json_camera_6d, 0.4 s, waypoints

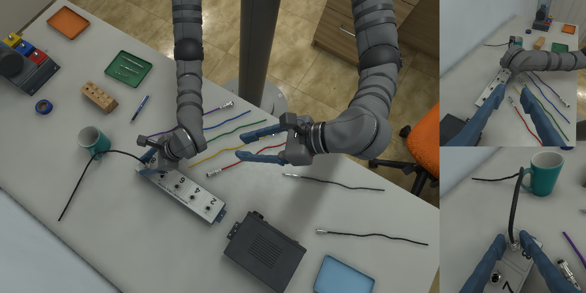R -244 63 877, -66 31 68, -9 -93 34, 27. L 61 1 639, -76 10 64, 26 -86 44, 30. Camera 897, -5 -34 -94
{"right": {"position": [-0.244, 0.063, 0.877], "rotation": [-0.743, -0.169, -0.648, -0.087, -0.935, 0.344], "gripper": 0.027}, "left": {"position": [0.061, 0.001, 0.639], "rotation": [-0.594, -0.502, -0.628, 0.261, -0.859, 0.440], "gripper": 0.030}}

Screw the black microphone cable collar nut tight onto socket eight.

{"right": {"position": [-0.245, 0.064, 0.878], "rotation": [-0.444, 0.312, -0.840, -0.813, -0.534, 0.232], "gripper": 0.027}, "left": {"position": [0.060, 0.001, 0.639], "rotation": [-0.594, -0.503, -0.628, 0.263, -0.859, 0.440], "gripper": 0.030}}
